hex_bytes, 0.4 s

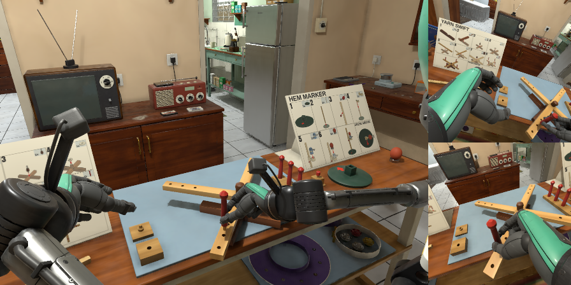R 18 409 526, -71 70 10, 12 -2 99, 3, tips 15 34 124, 16 59 125, 7 45 63, -10 43 55, -22 42 50. L -165 268 388, 47 62 63, 80 0 -60, 48, tips 15 -15 124, 21 -78 125, 4 -78 125, -12 -79 122, -27 -81 109. Base. Camera 552, -1 40 92, 100 2 0

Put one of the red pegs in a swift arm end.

7E87E78237D28237FBFFF800800800800800800800800800800800800800800800800800800800800800803800800800800800800800800800800800800800800800800800800
